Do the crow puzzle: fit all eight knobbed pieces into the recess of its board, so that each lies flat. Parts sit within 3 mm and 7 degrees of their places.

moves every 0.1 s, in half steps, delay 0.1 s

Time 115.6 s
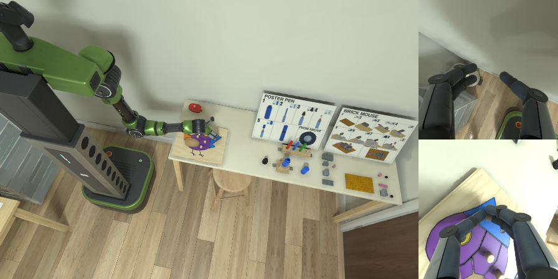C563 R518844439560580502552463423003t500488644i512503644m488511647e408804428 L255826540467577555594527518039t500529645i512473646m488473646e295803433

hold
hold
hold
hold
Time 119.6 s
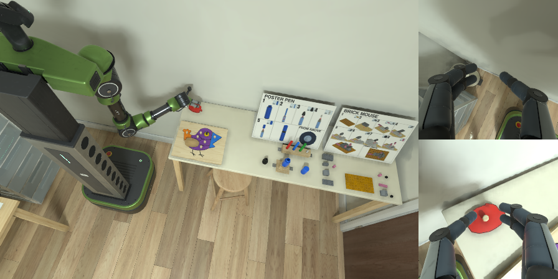C563 R485840496552578535578474443038t500472646i512527647m488527647e393805429 L255826540467577555594527518039t500529645i512473646m488473646e295803433

R498530500t500505500i500495500m500495500
R498524500t500505500i500495500m500495500
R498518500t500505500i500495500m500495500
R498510498t500505500i500495500m500495500
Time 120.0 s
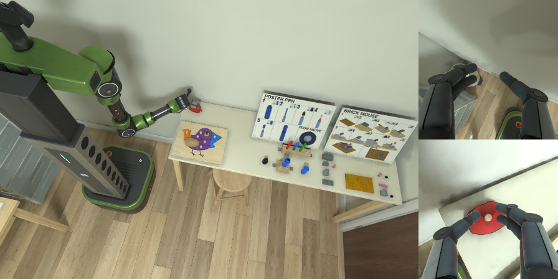C563 R484845497552578536578474444026t500478646i512520647m488521647e393805429 L255826540467577555594527518039t500529645i512473646m488473646e295803433

Rt500505500i500495500m500495500
Rt500505500i500495500m500495500
Rt500505500i500495500m500495500
Rt500505500i500495500m500495500
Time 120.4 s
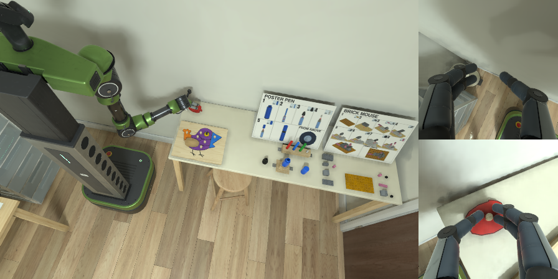C563 R484846497552578536578474444014t500484646i512515647m488515647e392805428 L255826540467577555594527518039t500529645i512473646m488473646e295803433

Rt500503499i500497499m500497499
Rt500506497i500496498m500495498
Rt500508496i500494497m500493497
R500494500
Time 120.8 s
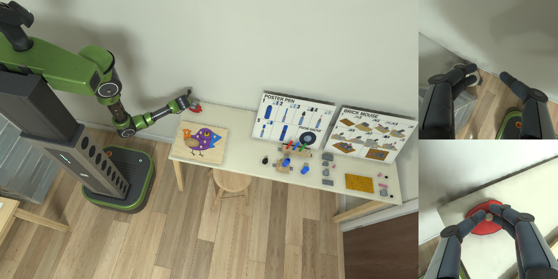C563 R484846497552578536578474444006t500488645i512510646m488513647e392805428 L255826540467577555594527518039t500529645i512473646m488473646e295803433

R500486500
R500476500t500506498i500499500m500492497
R500468498t500505498
R500466498
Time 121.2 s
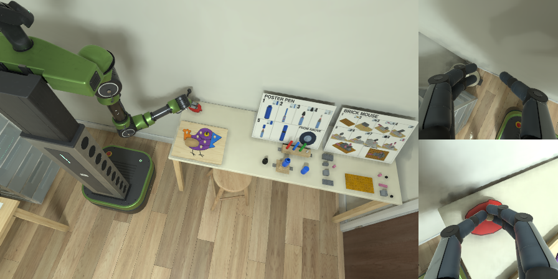C563 R484845497552578536578474444002t500490644i512505644m488513647e392805429 L255826540467577555594527518039t500529645i512473646m488473646e295803433

R498470498
R498480498
R498490498
hold
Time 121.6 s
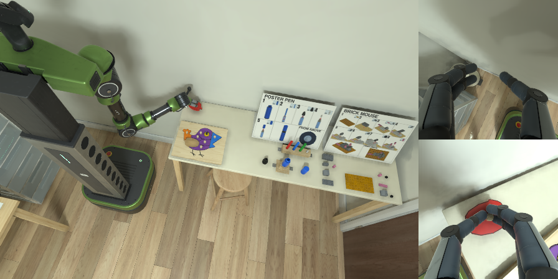C563 R484840497552578536578474444003t500490644i512505644m488513647e393805429 L255826540467577555594527518039t500529645i512473646m488473646e295803433

hold
hold
R504496490500488500500
R509492481498476500500
R516490474498464500500
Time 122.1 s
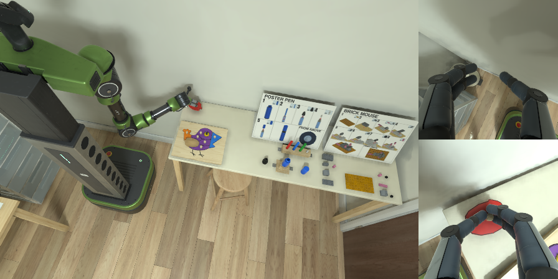C563 R484839496551578536579474445003t500490644i512505644m488513647e393805429 L255826540467577555594527518039t500529645i512473646m488473646e295803433

R519490469498456500500
R520490467501454496500
R520490463502456490500
R521492461503462480500
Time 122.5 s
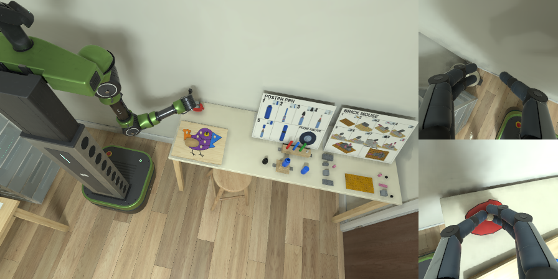C563 R487838492542578547590472465003t500490644i512505644m488513647e400805431 L255826540467577555594527518039t500529645i512473646m488473646e295803433

R519490460505466470500
R517492460501468466500
R514492462500468465500t500505499m500491497
R512492463496468465500
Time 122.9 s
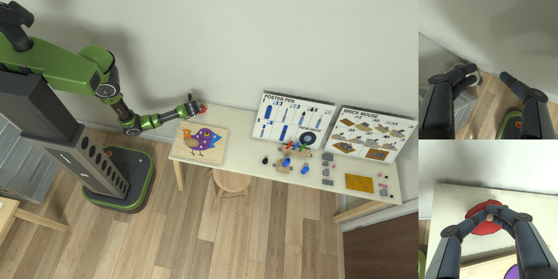C563 R491836486541570558590460485003t500490644i512505644m488513647e401805431 L255826540467577555594527518039t500529645i512473646m488473646e295803433

R510494463492468464500
R508494465489468466500i500499500m500490496
R507494467487466468500
R505494470485466469500
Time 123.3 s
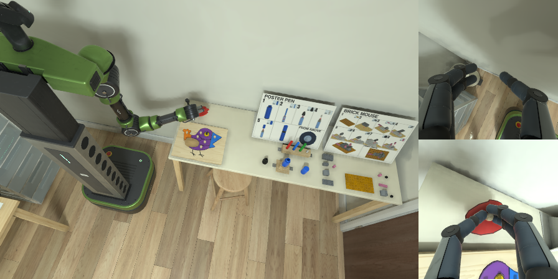C563 R493835480544564564581442503003t500490645i512505644m488513647e399805430 L255826540467577555594527518039t500529645i512473646m488473646e295803433

R505494470483466469500
R504496472482466471500
R504496472480466472500t500505498
R503496472480464476500
